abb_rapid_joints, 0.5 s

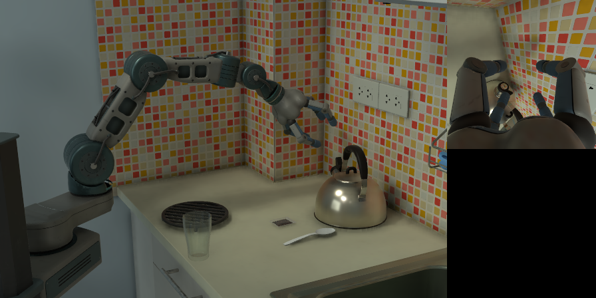R joints 15 33 30 75 4 26 46, 637 -537 1098, 46 -61 -65, -29 -79 54, 83, tips 0 -51 157, 51 0 158, 0 51 158, -51 0 158. Torso joints 582. Camera -1181 -941 1589, 90 34 -28, 35 -94 -3
MoveAbsJ [14.7,33.2,29.8,74.5,4.4,25.9,46.4], vmax, fine, tool0;
g_MoveTo 83.4;
Set_thumb [0.0,-51.3,157.2];
Set_index [51.1,0.0,157.6];
Set_middle [0.0,51.1,157.6];
Set_ring [-51.1,0.0,157.6];
Set_torso [581.8];

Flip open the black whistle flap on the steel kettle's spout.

MoveAbsJ [17.9,29.9,37.8,67.4,4.4,25.0,46.6], vmax, fine, tool0;
g_MoveTo 83.5;
Set_thumb [0.0,-51.0,157.4];
Set_index [51.5,0.0,157.6];
Set_middle [0.0,51.5,157.6];
Set_ring [-51.5,0.0,157.6];
